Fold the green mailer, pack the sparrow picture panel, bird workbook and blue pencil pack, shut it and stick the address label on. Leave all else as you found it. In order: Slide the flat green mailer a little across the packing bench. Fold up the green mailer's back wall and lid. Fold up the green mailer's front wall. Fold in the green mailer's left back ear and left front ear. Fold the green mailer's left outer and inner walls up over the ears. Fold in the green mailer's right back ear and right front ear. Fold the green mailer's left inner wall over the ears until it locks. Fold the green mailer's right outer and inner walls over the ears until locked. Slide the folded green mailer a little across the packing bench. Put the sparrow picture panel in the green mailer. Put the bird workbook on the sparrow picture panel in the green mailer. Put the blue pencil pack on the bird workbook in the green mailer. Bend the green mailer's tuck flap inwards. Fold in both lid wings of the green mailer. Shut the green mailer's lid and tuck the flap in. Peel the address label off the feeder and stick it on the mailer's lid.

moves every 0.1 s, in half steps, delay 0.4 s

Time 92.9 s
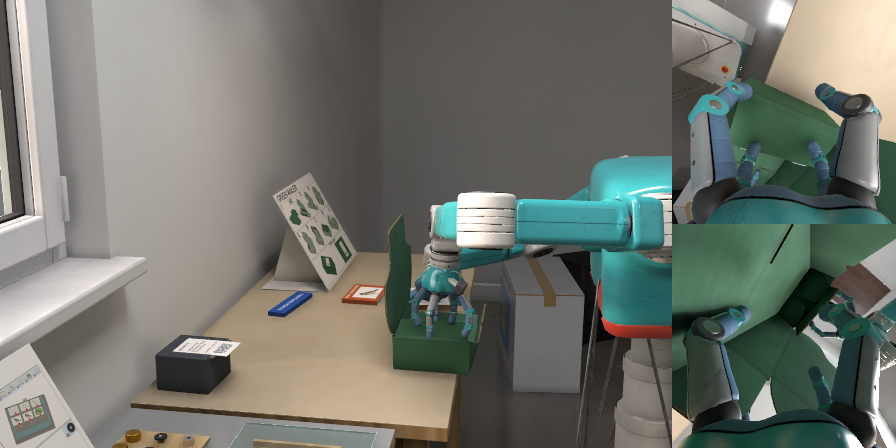C513 R552655712481529406478406475095t500446623i555500623m500554623r446500623e630629784 L552643652495600499454497411089t500551624i551500623m500449623r450500623e560574582

Rr501500500 L529508505511436501500
L526510508513442505500
L523514508518452508500
Rt500483497 L517518507523462513500
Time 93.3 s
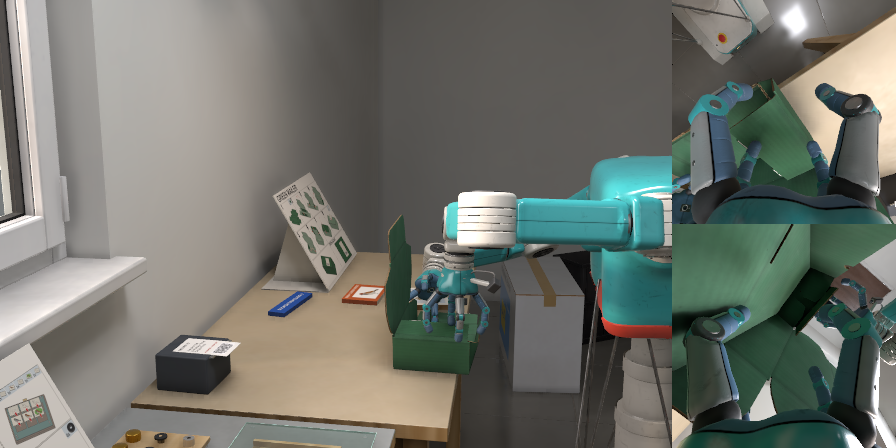C513 R552655712481529406478406475095t500446623i555500623m500554623r446500623e630629784 L559644651495600498507498400088t500551624i551500623m500450623r450500623e560574581

L511520504525474517500
L505520503524490518500
L502516501517498514500m500499500e506514481
L500508500508500507500e503506490
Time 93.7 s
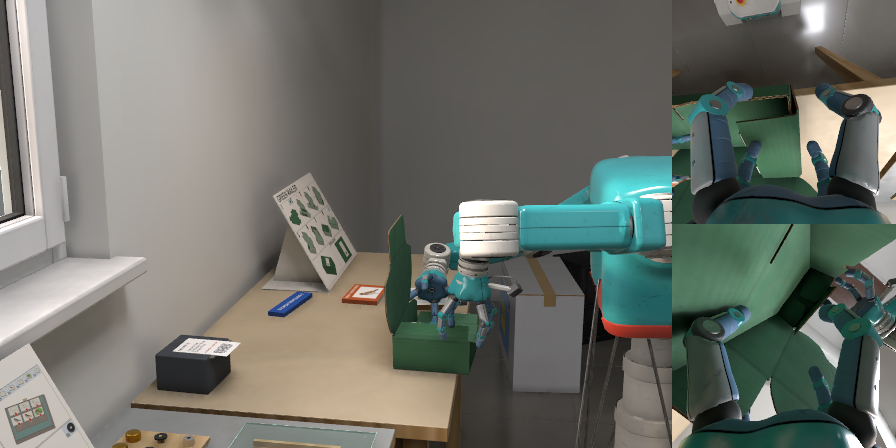C513 R552655712481529406478406475095t500446623i555500623m500554623r445500623e630629784 L564646652490599508545512412088t500551624i551500623m500450623r450500623e561577578

L498502499501500503500
hold
Lm500501500
L500500500500500500500t500493499i492500500m500508500r508500500
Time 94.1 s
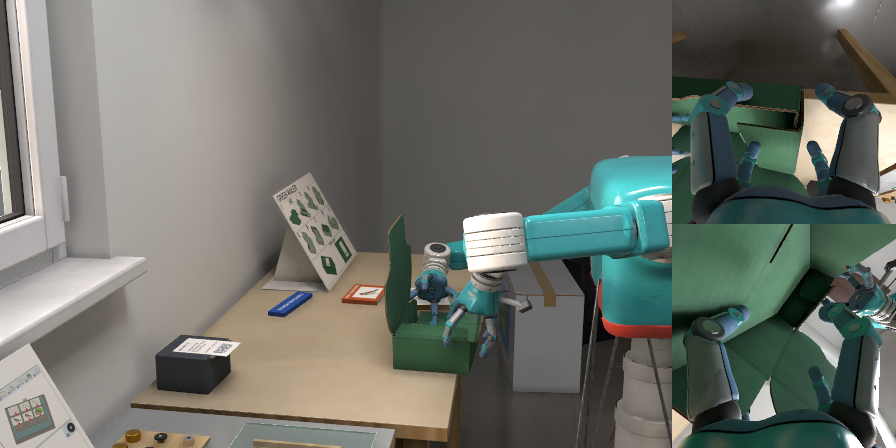C513 R552655712481529406478406475095t500446623i555500623m500554623r445500623e630629784 L565650653478595523550531419089t500551624i551500623m500448623r450500623e562581573

L499498502502500501500t500488499i488500500m500513500r512500500
L498496503503500502500i488500500r512500500
L500496504505500503500t500494500i495500500m500513500r505500500
L497496505505500503500t500496500i501500500r499500500
L495496504504500505500t500496500m500505500r499500500
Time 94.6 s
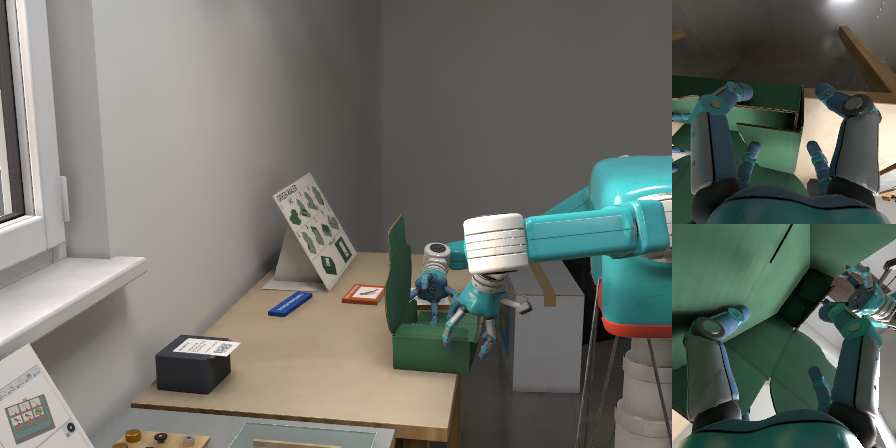C513 R552655712481529406478406475095t500446623i555500623m500554623r445500623e630629784 L565650653477594523550532419088t500550624i550500623m500448623r451500623e563582572

L495498504504500505500t500499500i497500500m500501500r503500500
L494500503504502500500t500497499i491500499m500506499r509500499
L495498502504502500500t500494499i485500498m500511498r514500498
L496498500505500503500t500492498i485500497m500512497r514500497
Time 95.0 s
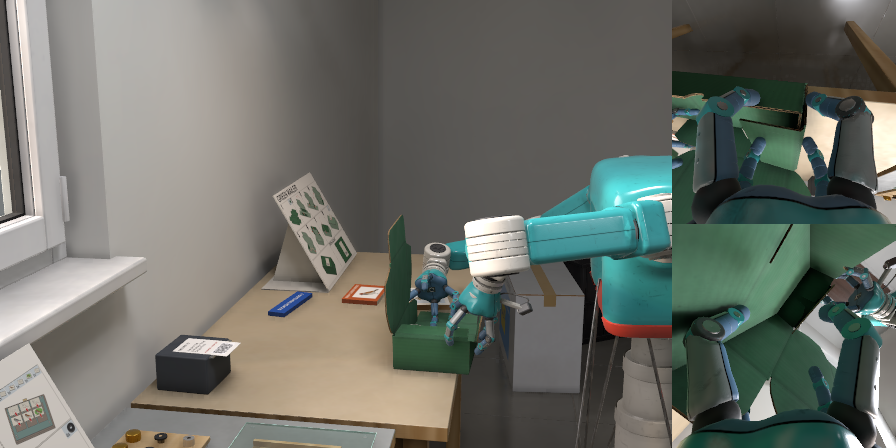C513 R552655712481529406478406475095t500446623i555500623m500554623r445500623e630629784 L565650654475593527549536421065t500539623i542500623m500460623r459500623e563582571

L497500498t500491499i484500497m500512498r515500497
L497500498502500501500t500495499i491500498m500505499r511500498
L498500499t500499500i497500500m500499501r506500499
Lt500502501i500500501m500495502r503500500
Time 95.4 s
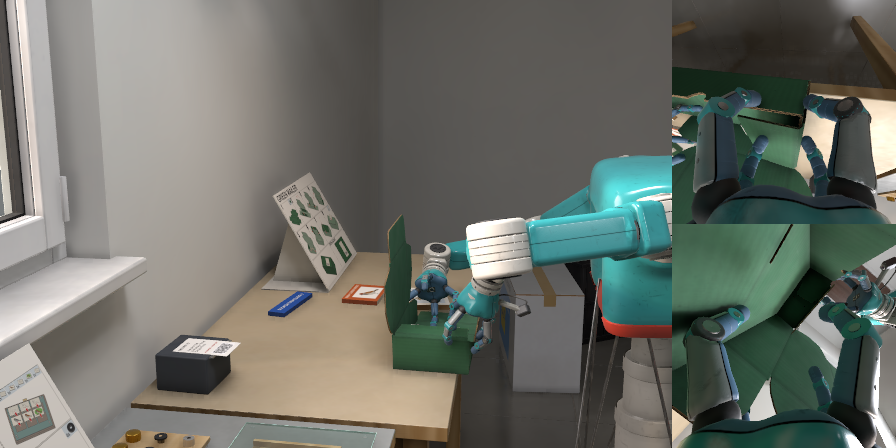C513 R552655712481529406478406475095t500446623i555500623m500554623r445500623e630629784 L564650655474592530548539421056t500535622i539500623m500465622r462500623e563583569

Lt500503501i502500501m500494502r502500500
Rt500484497 Li502500500r501500500
Lt500502500i503500500r500501500
Rr501500501 Lt500502500i502500500m500498500
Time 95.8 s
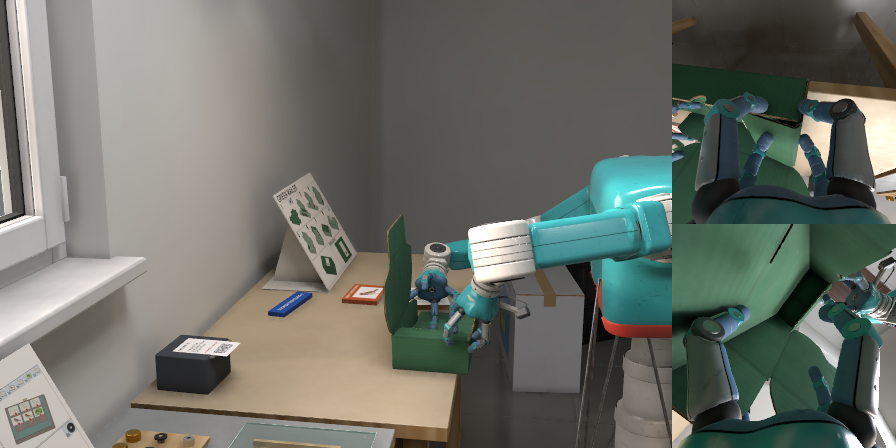C513 R552655712481529406478406475095t500446623i555500623m500554623r445500623e630629784 L563650654473591532548541422044t500530622i532500622m500473621r466500622e564584568

Lt500504501i502500501m500496501r498500501
Lm500496501
Rt500484496 Lm500496501r498500501
Rr501500500 Lm500497500
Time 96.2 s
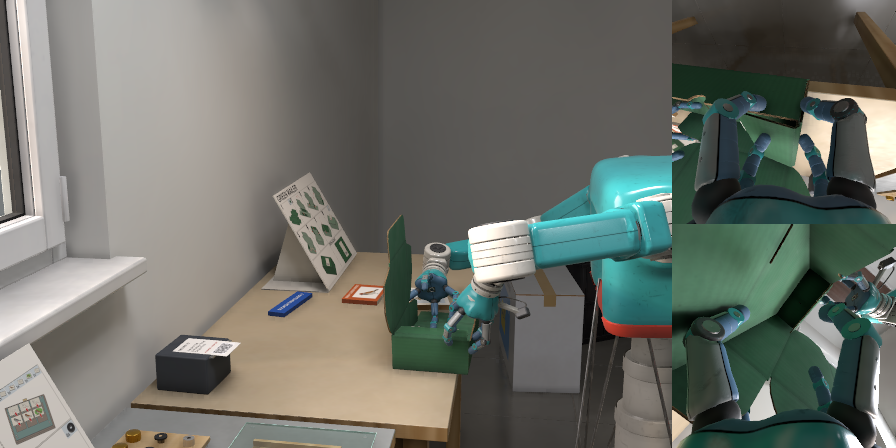C513 R552655712481529406478406475095t500446623i555500623m500554623r445500623e630629784 L563650654473591532548541422052t500533623i534500623m500468623r466500623e564584568

Lt500499500m500499500
L498498499494500494500t500494500m500505500r501500500
Rt500485497 L498500496485502487500
Rr502500499 L498502496479502484500t500494500
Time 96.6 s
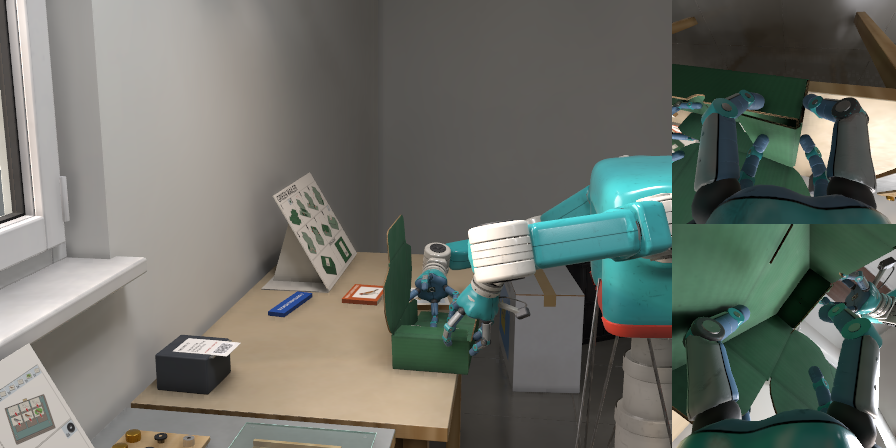C513 R552655712481529406478406475095t500446623i555500623m500554623r445500624e630629784 L563650654473591532547541422059t500536623i537500623m500464623r464500624e564584568

Rt500485498 L500506496478500483500t500494500m500506500
L502510497477500480500t500494499m500506499
L502512497477500480500t500494499m500506499
L502514497479500481500t500494500m500506500
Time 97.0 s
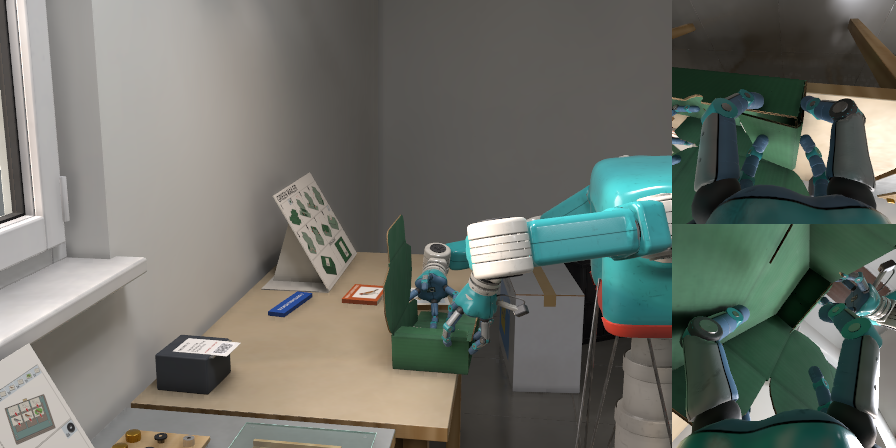C513 R552655712481529406478406475095t500445622i555500623m500554623r445500624e630629784 L563650654477594527549535420054t500532624i538500624m500464624r463500624e563582570

L504514498480500482500t500498500i495500499m500506499r506500499
Rt500485498 L505514496485500487500t500496498i490500498m500510497r511500497
L503516495
Rr501500501 L504516493r506500498
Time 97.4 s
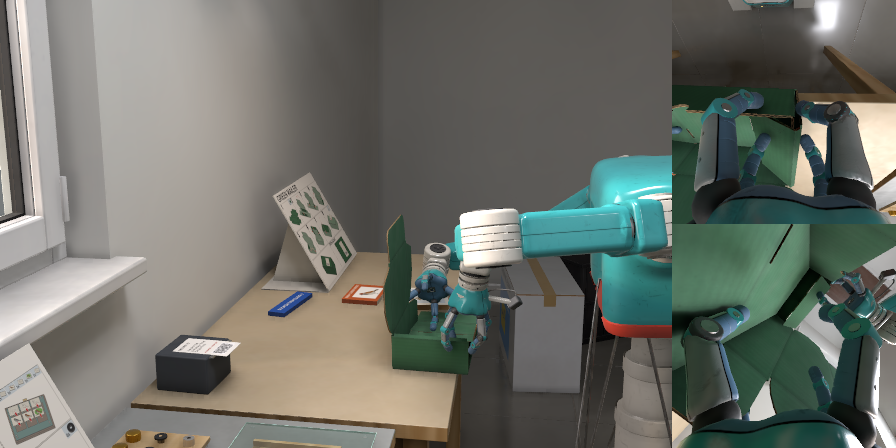C513 R552655712481529406478406475095t500446623i555500623m500554623r445500623e630629784 L563652652491599510552514416045t500525623i537500624m500467624r464500624e561580577

L505516491i498500499
L504516493
L502514492i499500500
Rr502500500 L501512494t500499500i498500500m500506499r502500500
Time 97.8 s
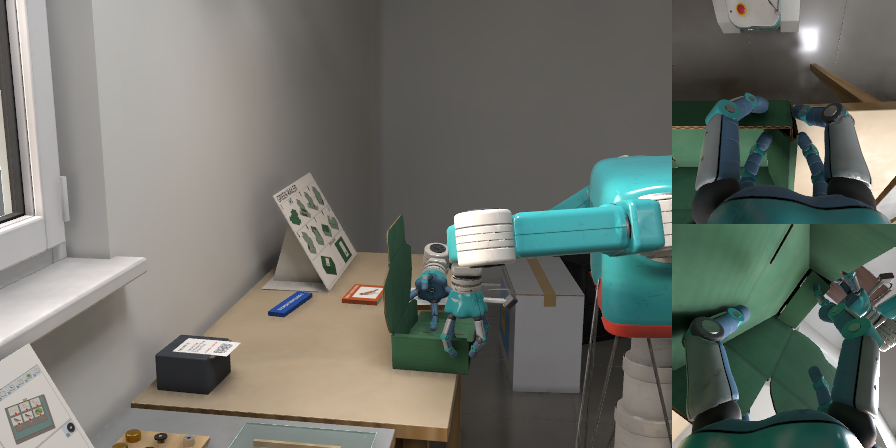C513 R552655712481529406478406475095t500446623i555500623m500554623r445500623e630629784 L564656652500600500552500415035t500521621i530500622m500472622r472500622e560582582

L501510494t500498499i497500499m500508498r503500499e500500500
L500506496498498499500t500497499i496500499m500509498r504500499
Lt500497499i495500499m500511497r505500499
Lt500497499i495500498m500511496r505500498
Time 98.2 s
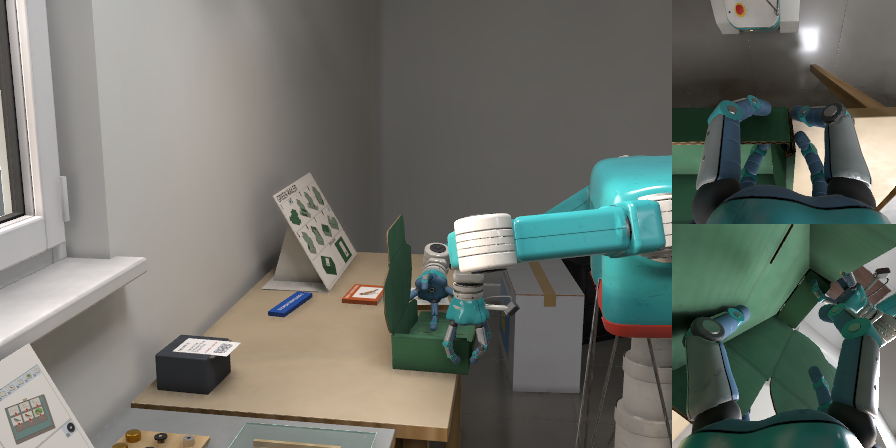C513 R552655712481529406478406475095t500446623i555500623m500554623r445500623e630629784 L565659651500600500552500415033t500520621i528500621m500473622r474500621e560584581

Lt500497499i495500498m500512496r505500498
Lt500497498i496500498m500513495r505500498
L501502494i496500499m500514495r505500498
Lt500498499i497500499m500515495r505500498
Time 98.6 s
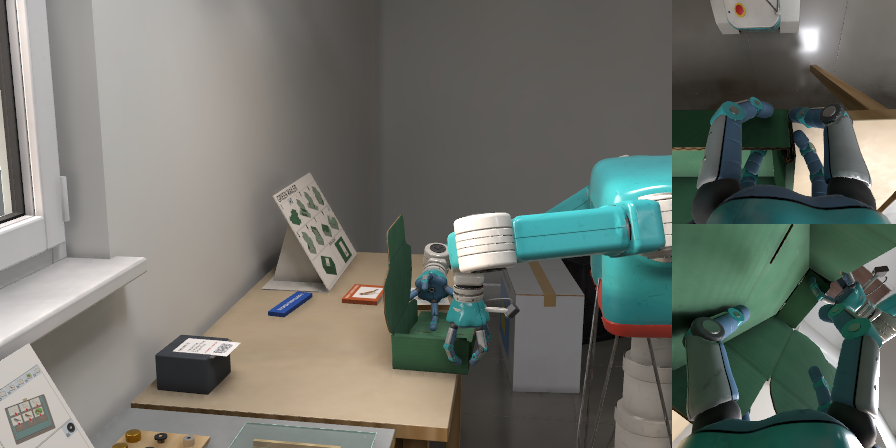C513 R552655712481529406478406475095t500446623i555500623m500554623r445500623e630629784 L565660651500600500552500415030t500517620i524500621m500474622r478500620e560584582

Lr505500498
L501500494t500497499i495500498m500517493r508500497
L501498494t500496498i494500497m500518492r509500496
Li493500497m500519491r510500495
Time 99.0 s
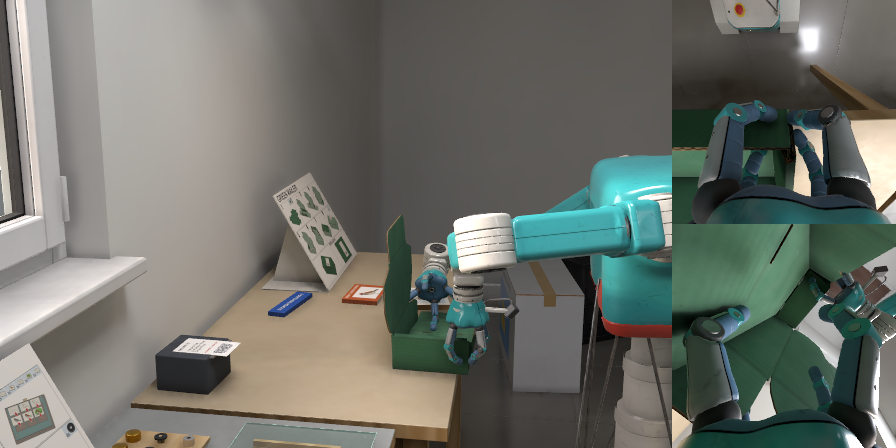C513 R552655712481529406478406475095t500446623i555500623m500554623r445500623e630629784 L565660651500600500552500415025t500514618i519500619m500475621r480500619e560584582

Lt500496497i492500496m500520490r511500494
Lt500495497i492500496m500521489r512500494
Li491500496m500522489r513500494
Lt500495497i490500495m500522489r514500493
Lt500494496i489500494m500523488r515500492
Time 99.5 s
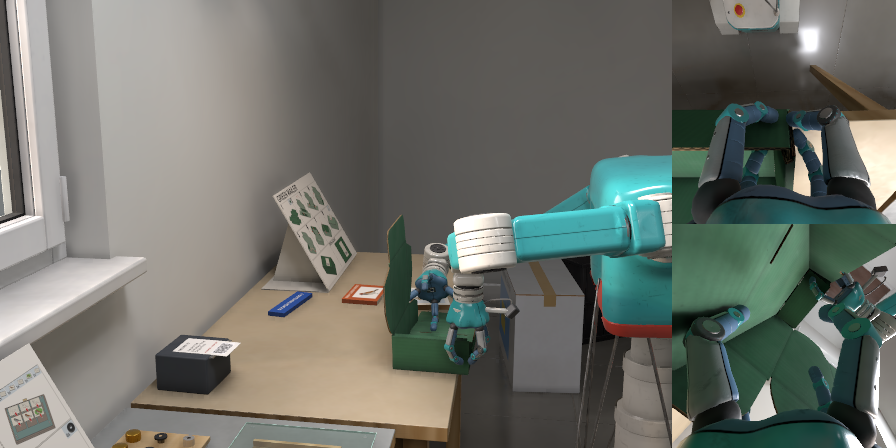C513 R552655712481529406478406475095t500446623i555500623m500554623r445500623e630629784 L565660650500600500552500415023t500512618i517500618m500476621r481500619e560584581

Lt500493496i489500494m500524487r516500491
Rr501500499 Li488500493m500524486r517500490
Lt500492496i487500493m500525486r518500490
Lt500492495i486500492m500526485r519500489
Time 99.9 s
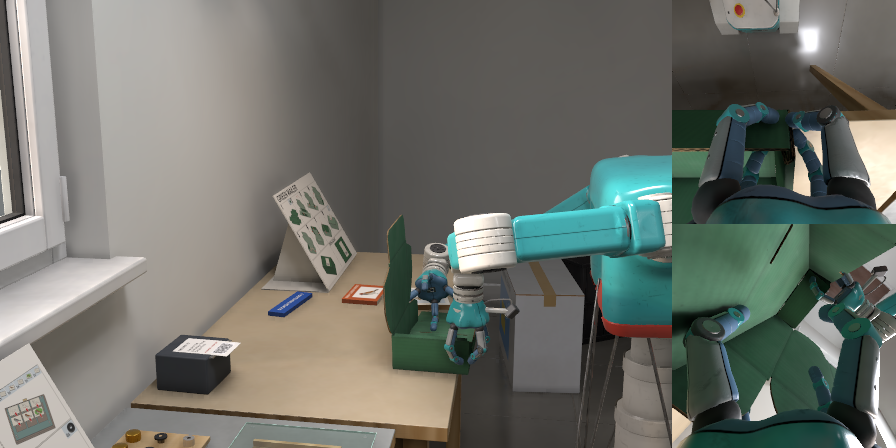C513 R552655712481529406478406475095t500446623i555500623m500554623r445500623e630629784 L565660650500600500552500415021t500512617i516500618m500477621r482500619e560584581

Rt500486497 Lt500492495r520500488
Lt500491494i486500492m500526485r521500487
Rr502500501 Li485500491m499527484r522500486
L499500497t500490493i484500490m499527483r523500485
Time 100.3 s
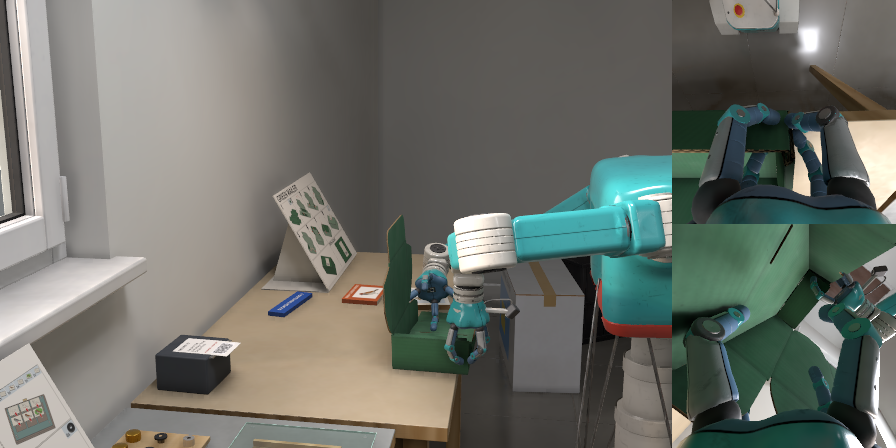C513 R552655712481529406478406475095t500446623i555500623m500554623r445500623e630629784 L565660650500600500552500415017t500510617i515500617m500479620r482500618e560584581

L499506497i483500489m499528481r524500484
Rt500485498 L499510497t500489492i482500488m499529480r524500483
L499516497m499530480r525500483
L499518497t500488491i480500486m500531478
L498520499r525500483
L498520499i481500487
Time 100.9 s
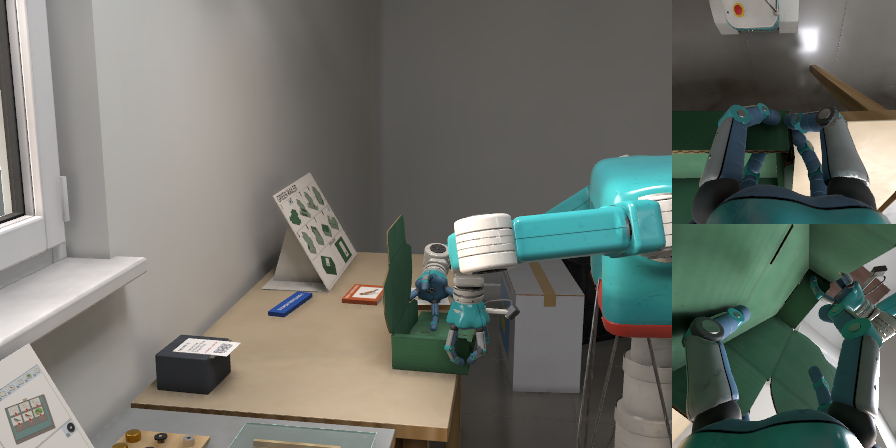C513 R552655712481529406478406475095t500446623i555500623m500554623r445500623e630629784 L565660650500600500552500415016t500510616i514500617m500480620r483500618e560584581

hold
Li482500488
hold
Lt500490493
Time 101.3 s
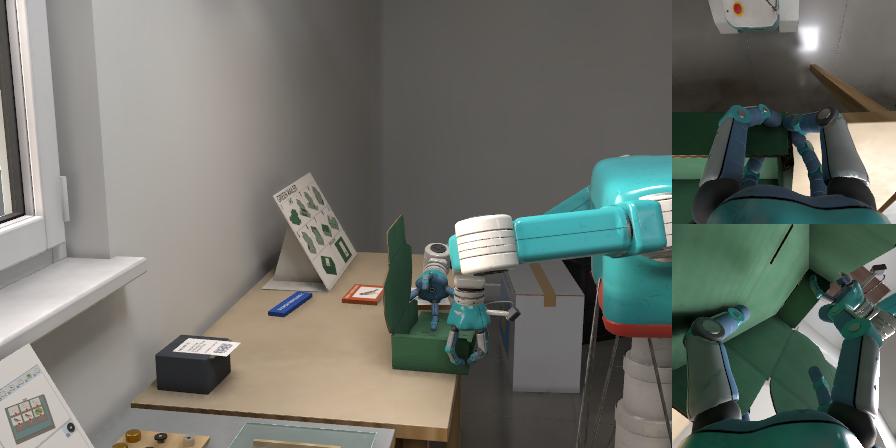C513 R552655712481529406478406475095t500446623i555500623m500554623r445500623e630629783 L565661650499600500552500415014t500508615i513500616m500481619r483500617e560584581

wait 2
R495502502499504486500t500503500i491500500m500492500r501500500
R490494506498508476500t500510500i488500500m500489500
R496492532498506483500t500511500i488500500m500488500
R506490559t500510500i488500500m500488500r499500500 Lm500530480
R520490578511500497500i488500500m500488500e526470543
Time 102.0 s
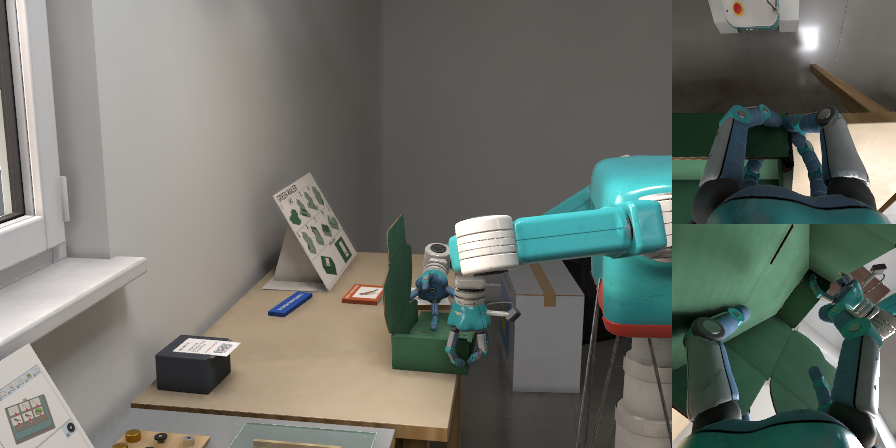C513 R552655712481529406478406475095t500446623i555500623m500554623r445500623e630629783 L565661650499600500552501415013t500508615i512500615m500481618r483500617e560585581

R530476581525498496500t500504500i489500500m500489500e528442560
R538444567551496495500t500508500i495500500m500495500e520396571
R542420540574492496500t500503500r502500500e501360563
R535424483581482502500t500505499i493500498m500493498r510500500
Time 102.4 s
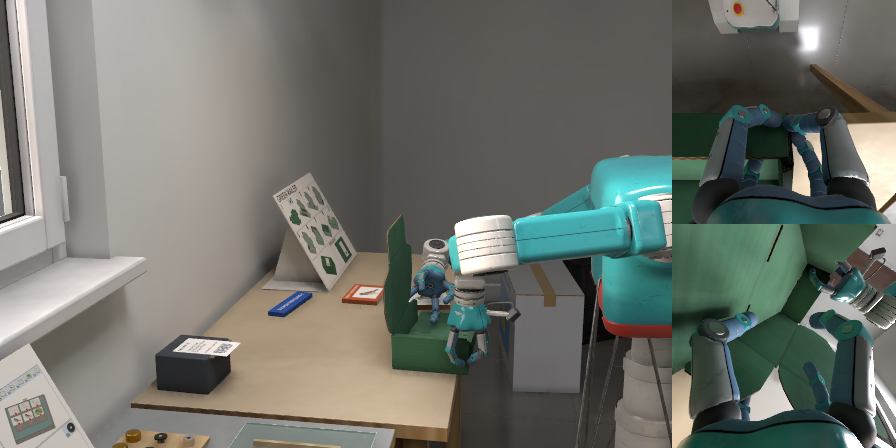C513 R552653718480530407467408477073t500456623i542500623m500542623r446500623e631627786 L565661650499600500552501415013t500508615i512500615m500481618r483500617e560585581

R524446429579472510500t500503500i498500500m500498500r503500500
R507472403562464517500t500505500r509500500
R494490398539458520500t500504500r512500500
R476500388526452519500t500503500
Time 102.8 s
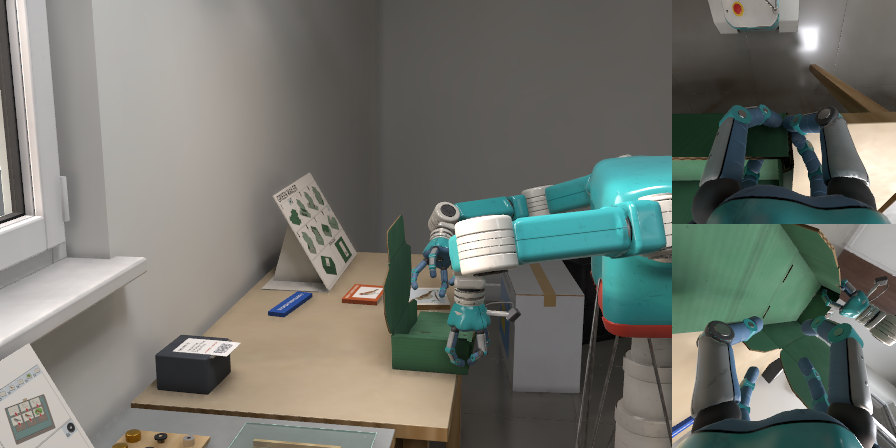C513 R560643733484562423465424445058t500462623i533500623m500534623r445500623e635605800 L565661650499600500552500415013t500508615i512500615m500481618r483500617e560585581

R460502381520448518500r512500500
R451504376517448519500t500502499i497500499m500497499r502500499e412490383
R450506377517450519500t500506499i492500498m500492498r505500499e427486378 Lr524500484
R450506373513462514500t500499500i501500500m500500499r502500500e438490366
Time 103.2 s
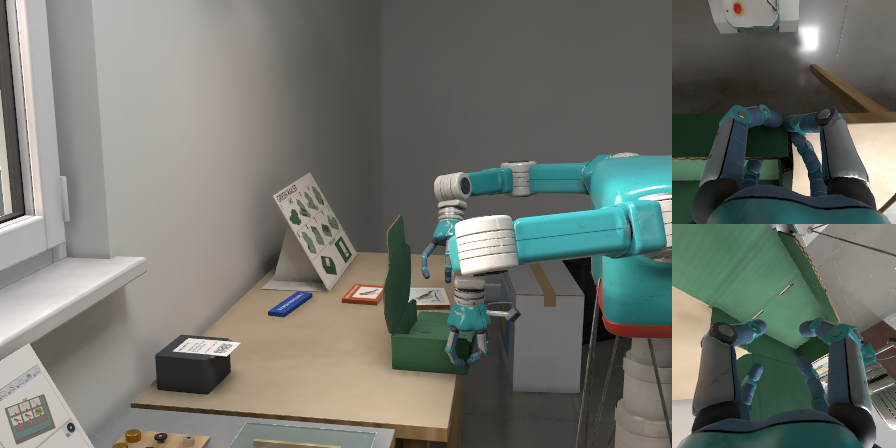C513 R563636715491589456492455411051t500467623i531500623m500531623r455500623e616591791 L565661650499600500552501415013t500508615i512500615m500481618r483500617e560585581

R452508369509474508500t500498501m500503501r505500501e451492355
R454512378509480505500t500497501m500505501
R460516392509482505500
R469524420505488503500r501500500
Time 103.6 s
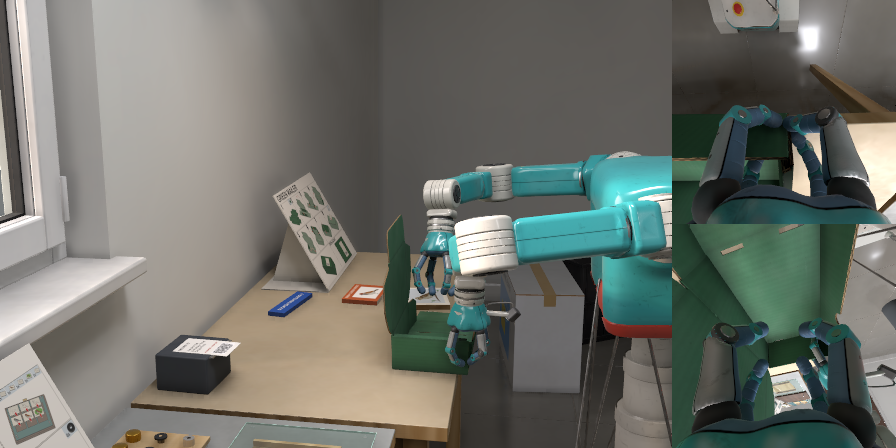C513 R553638689493594467533471410046t500470622i529500622m500529623r464500623e597590766 L565661650499600500552500415013t500508614i512500615m500481618r484500617e560585581

R480530450501496503500
R490520478499500502500
hold
hold
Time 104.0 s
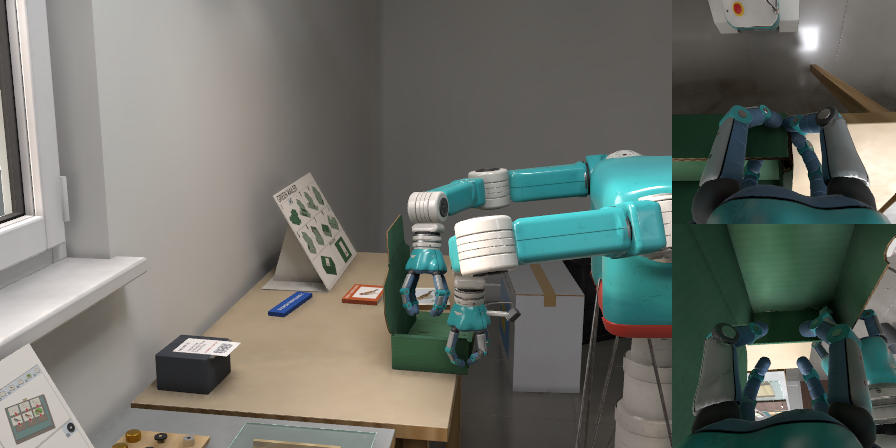C513 R543640662495596473550479416050t500468623i531500623m500531623r468500624e589588734 L565661650499600500552501415013t500508614i512500615m500481618r484500617e560585581

hold
R498500499
hold
R497516501t500505500i496500500m500495500r506500500 L497514498
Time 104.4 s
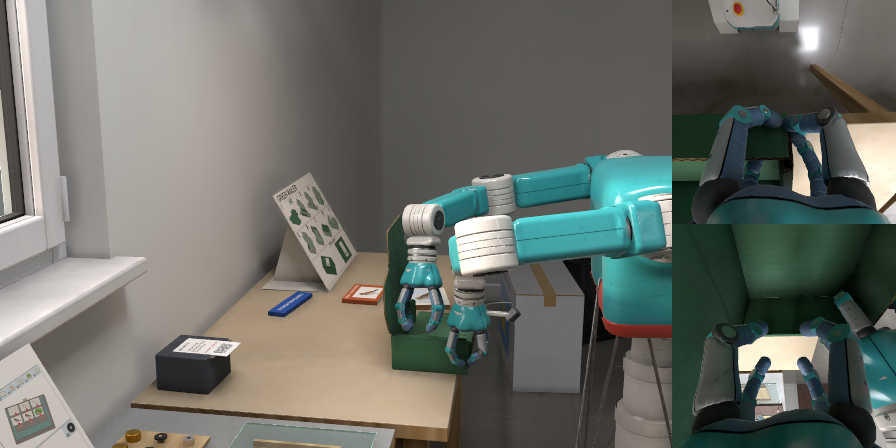C513 R540645656494596474552481417050t500468623i532500623m500532623r468500623e589590725 L565661650499600500552500415013t500507614i512500615m500481618r484500617e560585581

R496544500500498500500 L494508499
R497564501t500505500i496500500m500495500r506500500 L494504499
R499570502t500505500i496500500m500495500r506500500 L494500499
R500558500t500505500i496500500m500495500r506500500 Li483500489
